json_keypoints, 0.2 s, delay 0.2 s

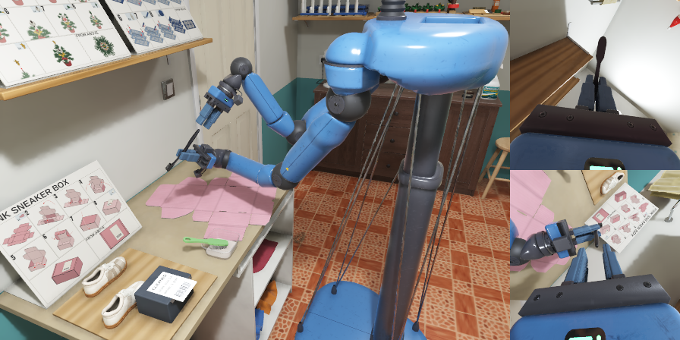R 578 172 397, 42 51 -75, 15 78 61, 30. L 632 244 297, 24 88 42, -89 37 -26, 10. Base. Camera -123 1123 807, 42 -78 -46, -89 -46 -3
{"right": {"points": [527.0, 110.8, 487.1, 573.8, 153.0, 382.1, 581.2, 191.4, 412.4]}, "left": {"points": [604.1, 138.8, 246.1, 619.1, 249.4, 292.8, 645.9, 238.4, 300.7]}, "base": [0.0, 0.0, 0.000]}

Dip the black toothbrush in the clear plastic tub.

{"right": {"points": [527.2, 114.5, 489.3, 573.8, 157.3, 384.3, 581.2, 195.6, 414.9]}, "left": {"points": [603.7, 138.3, 245.7, 622.9, 245.9, 296.4, 641.0, 238.4, 301.5]}}
